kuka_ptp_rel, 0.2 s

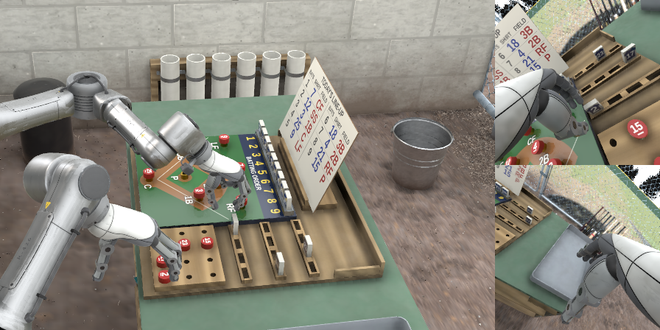R joints 83 88 -36 111 -88 97 -135, 493 -302 1190, 0 0 -100, 100 0 0, 104, tips 9 -10 133, 25 112 135, 7 113 135, -11 113 131. L joints 73 53 -65 106 52 -77 71, 730 163 942, 1 -1 -100, -100 0 -1, 35, tips 14 -25 134, 25 -76 135, 7 -76 135, -11 -43 71. Torso joints 620. Base. Camera 474 -1216 2039, 18 80 -57, 98 -18 5

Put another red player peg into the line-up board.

L: PTP_REL {A1 0.20, A2 -1.92, A3 -0.22, A4 4.25, A5 -1.49, A6 -3.83, A7 4.76}
